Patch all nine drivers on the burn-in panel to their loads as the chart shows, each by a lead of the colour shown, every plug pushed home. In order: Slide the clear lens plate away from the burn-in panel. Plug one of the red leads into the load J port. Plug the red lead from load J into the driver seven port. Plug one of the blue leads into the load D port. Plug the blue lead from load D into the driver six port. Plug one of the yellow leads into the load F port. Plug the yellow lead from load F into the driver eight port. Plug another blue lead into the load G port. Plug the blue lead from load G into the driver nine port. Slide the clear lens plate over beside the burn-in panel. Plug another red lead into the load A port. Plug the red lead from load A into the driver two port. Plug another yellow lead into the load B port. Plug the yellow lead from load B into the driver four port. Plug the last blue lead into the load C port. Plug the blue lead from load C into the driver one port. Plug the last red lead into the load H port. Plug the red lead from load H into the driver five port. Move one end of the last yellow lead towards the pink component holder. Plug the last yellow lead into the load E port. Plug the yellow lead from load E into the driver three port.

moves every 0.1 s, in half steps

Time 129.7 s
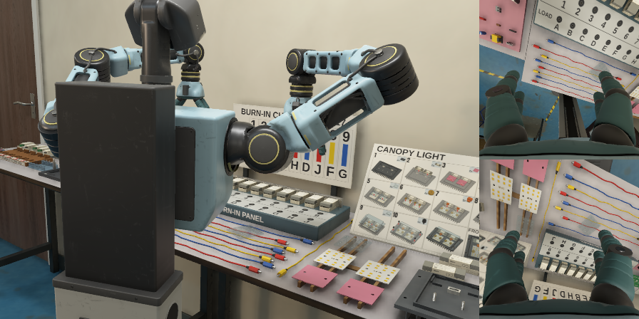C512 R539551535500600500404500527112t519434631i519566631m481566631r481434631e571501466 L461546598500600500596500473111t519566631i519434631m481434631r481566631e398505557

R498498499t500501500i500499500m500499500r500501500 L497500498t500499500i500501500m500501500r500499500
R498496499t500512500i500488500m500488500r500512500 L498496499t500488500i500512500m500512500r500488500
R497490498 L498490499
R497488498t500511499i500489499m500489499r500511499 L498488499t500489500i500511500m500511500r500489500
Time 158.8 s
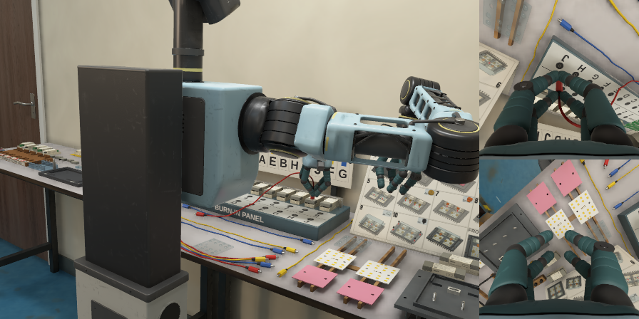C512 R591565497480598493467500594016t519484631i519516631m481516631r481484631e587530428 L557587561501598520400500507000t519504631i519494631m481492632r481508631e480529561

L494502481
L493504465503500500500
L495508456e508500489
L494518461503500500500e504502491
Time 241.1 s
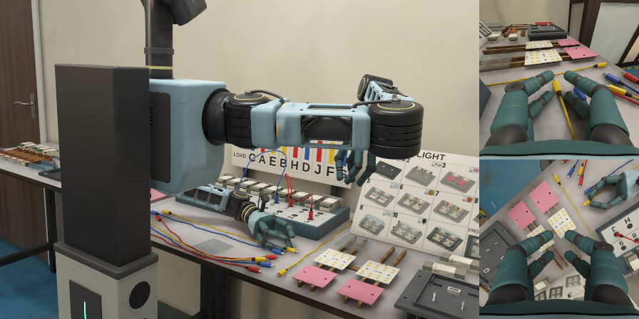C512 R570565512480598493467500594016t519484631i519516631m481516631r481484631e567524441 L535617533560522423421500438011t519513631i519486631m481483632r481517632e429580575

Lt500494500i500505500m500507499r500493499
Lt500494500i500505500m500508499r500493499
Lt500494500i500505500m500508499r500492499
Lt500495500i500505500m500508499r500492499
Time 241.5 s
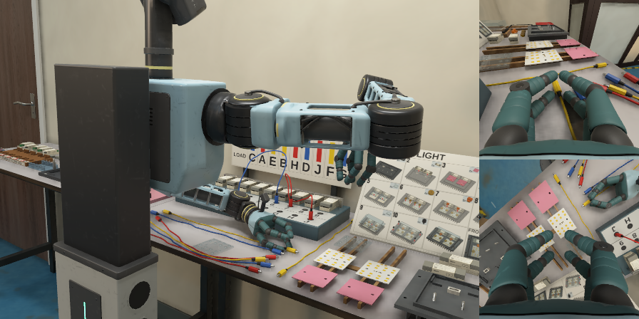C512 R570565512480598493467500594016t519484631i519516631m481516631r481484631e567524441 L535617533560522423421500438000t519506632i519491631m481485633r481515632e429580575

Li500505500m500509499r500492499
Lr500491499
L498498499i500504499m500509498r500491498
L500488497t500496498i500505498m500508497r500493497
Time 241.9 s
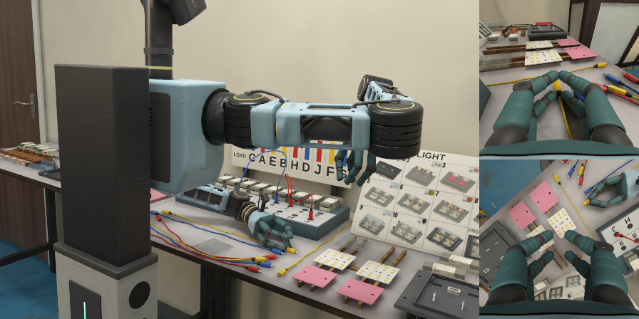C512 R570565512480598493467500594016t519484631i519516631m481516631r481484631e567524441 L535617533560522423421500438000t519506632i519492632m481488633r481511633e429581575

L501478496i500506497m500508496r500493496
L501470496t500490496i500513494m500514494r500487494
L498474496t500482490i500526485m500526485r500475486
Lt500474484i500536474m500536475r500464475
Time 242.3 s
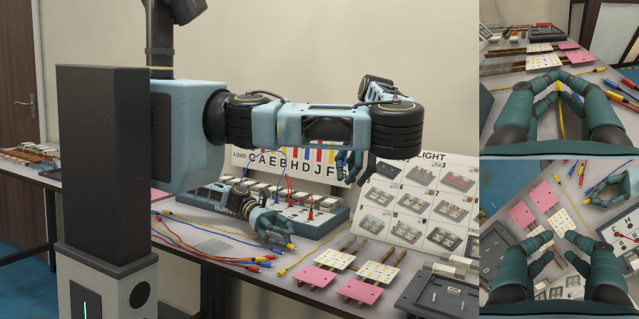C512 R570565512480598493467500594016t519484631i519516631m481516631r481484631e567524441 L535614532560523424422500438000t519504631i519493632m481492632r481509631e428580576

Lt500475483i500536473m500536474r500464474
Li500536473
Lt500476484
hold
L495490506502504501500
L494474515508510503500
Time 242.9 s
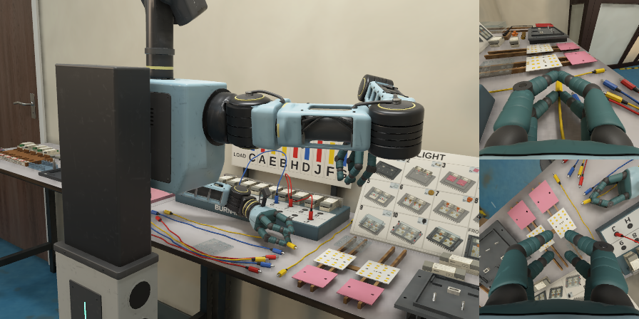C512 R570565512480598493467500594016t519484631i519516631m481516631r481484631e567524441 L535613532560523423421500438000t519503631i519493632m481492631r481508631e428579577

L489448532519524509500e523446554
L484418550529538514500e539414573
L479396566539548518500e555388577
L476382574545554520500e566372565
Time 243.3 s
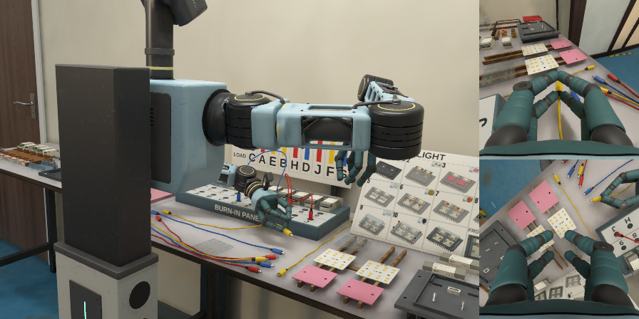C512 R570565512480598493467500594016t519484631i519516631m481516631r481484631e567524441 L533603539545536418412502452000t519503631i519493632m481492631r481508631e433569586

L476384577548550522500e567370551
L478396575550538526500e562374537
L481418570555520530500
L485440568560502533500
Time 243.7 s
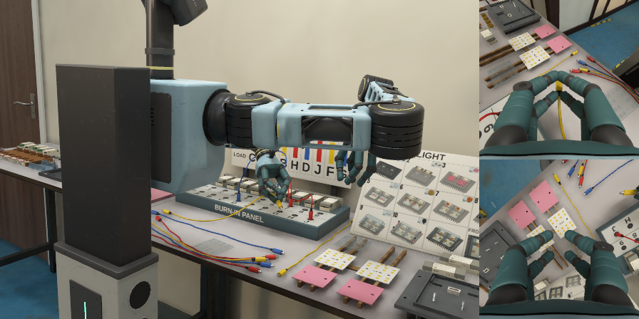C512 R570565512480598493467500594016t519484631i519516631m481516631r481484631e567524441 L530587551521561424404499473000t519503631i519493632m481492631r481508631e441549594

L489458566564486534500
L489470566565478533500
L492474566566474531500
L492478566568474532500
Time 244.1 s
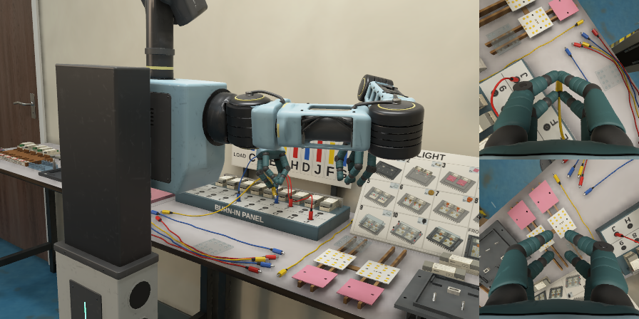C512 R570565512480598493467500594016t519484631i519516631m481516631r481484631e567524441 L528582562513586451407493463000t519503631i519493632m481492631r481508631e444534596

L493478567568472532500e542414476
L493480567568472532500
L492484569568472529500
L492488569565474530500
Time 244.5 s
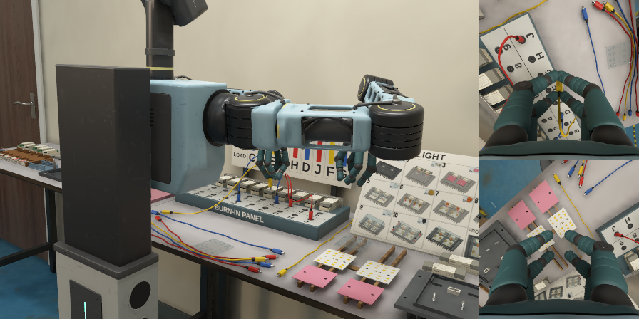C512 R570565512480598493467500594016t519484631i519516631m481516631r481484631e567524441 L527580573501599487415494447000t519503631i519493632m481492631r481508631e450522592

L495502565557478527500
L500524554545482520500
L504540542531490512500r500465475
L504548528
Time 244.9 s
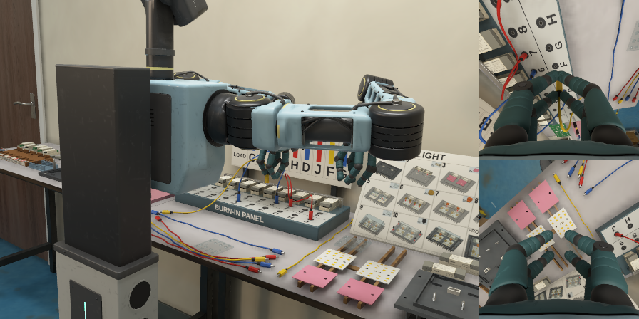C512 R570565512480598493467500594016t519484631i519516631m481516631r481484631e567524441 L527582583489599513422499437000t519503631i519493632m481492631r481508631e457519586

L503540517508498503500
hold
hold
hold
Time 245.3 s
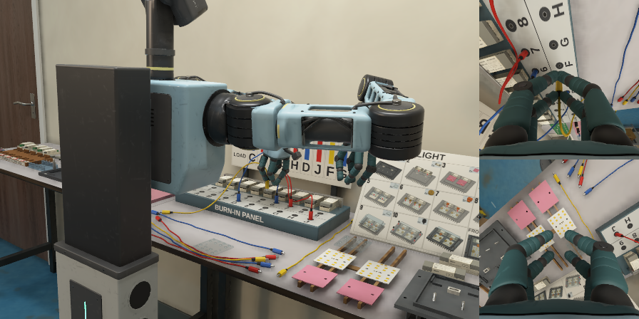C512 R570565512480598493467500594016t519484631i519516631m481516631r481484631e567524441 L528587586487598516423500437000t519503631i519493632m481492631r481508631e459522584

hold
L503500492
L508502486
L517506473502500501500
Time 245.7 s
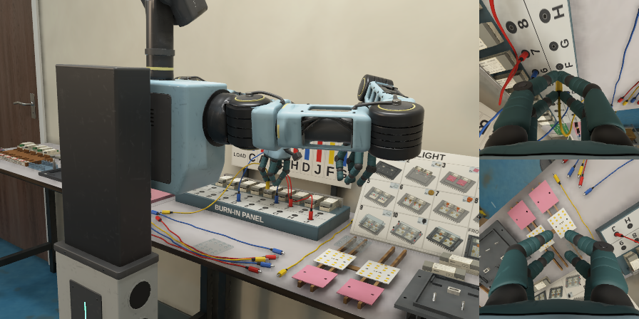C512 R570565512480598493467500594016t519484631i519516631m481516631r481484631e567524441 L528587585487598516423500437000t519503631i519493632m481492631r481508631e460522584

L522510466
L520520470
L510532480503500500500e520512475
L496546499
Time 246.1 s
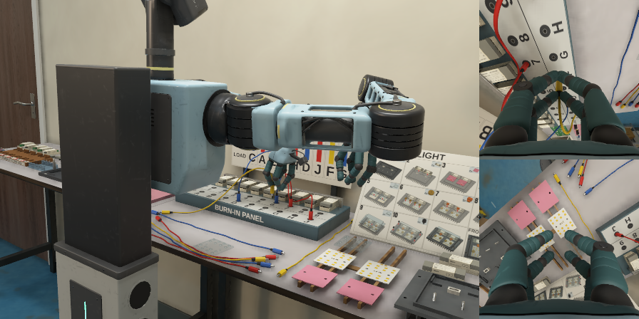C512 R570565512480598493467500594016t519484631i519516631m481516631r481484631e567524441 L532589581486598516423500437000t519503631i519493632m481492631r481508631e464524579

L484552515
L478548521
L476538522
L479528519
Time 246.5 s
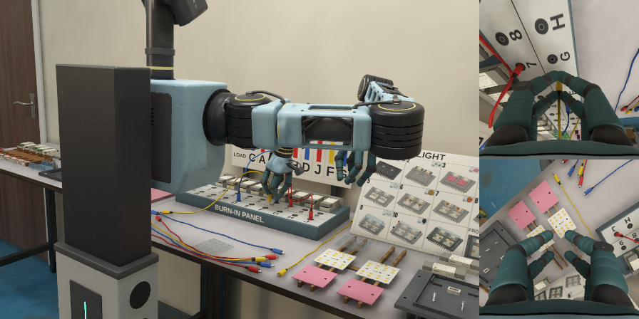C512 R570565512480598493467500594016t519484631i519516631m481516631r481484631e567524441 L529598583486598517423500436000t519503631i519493632m481492631r481508631e462527581

L481520516
L486514512
L490510507
L495508504
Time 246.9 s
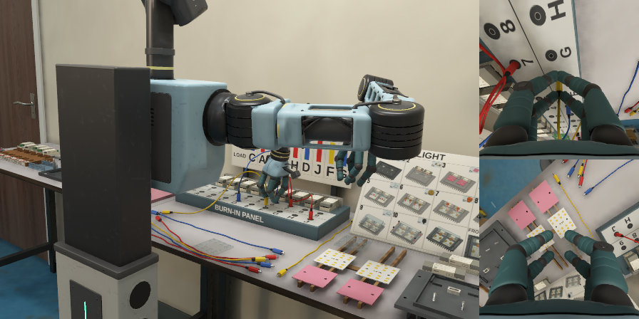C512 R570565512480598493467500594016t519484631i519516631m481516631r481484631e567524441 L528601585486598517423500437000t519503631i519493632m481492631r481508631e461528583

L494508501
L496510499
L496512499
L497512500
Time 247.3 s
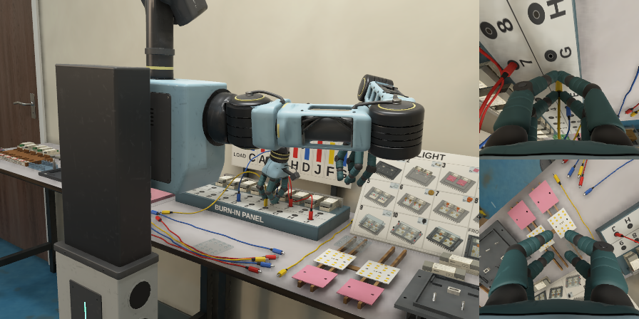C512 R570565512480598493467500594016t519484631i519516631m481516631r481484631e567524441 L527602585486598517423501437000t519503631i519493632m481492631r481508631e461529583

L497512500
hold
hold
hold
L497512500
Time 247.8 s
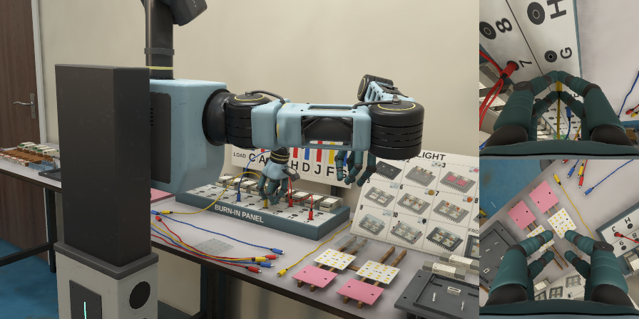C512 R570565512480598493467500594016t519484631i519516631m481516631r481484631e567524441 L527603585486597518423501436000t519503631i519493632m481492631r481508631e461529582

L497516500
L497518500
L496520499
hold
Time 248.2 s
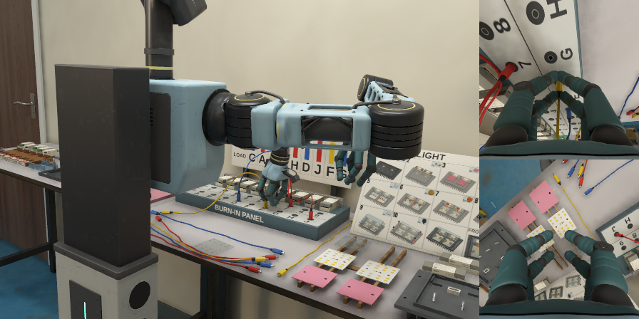C512 R570565512480598493467500594016t519484631i519516631m481516631r481484631e567524442 L527604586486597518423501436000t519503631i519493632m481492631r481508631e461530582

hold
L496504499
L497498500
L497498500
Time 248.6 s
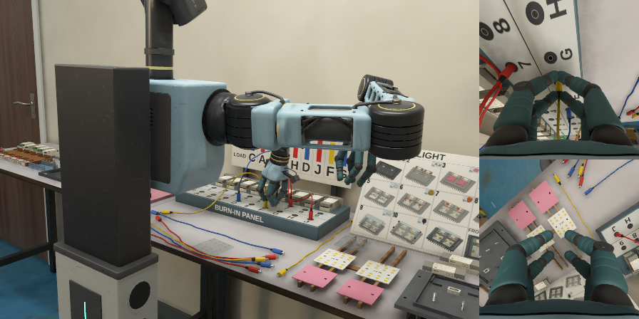C512 R570565512480598493467500594016t519484631i519516631m481516631r481484631e567524442 L527604585486597518423501437000t519503631i519493632m481492631r481508631e461530582

hold
L496498499
hold
hold
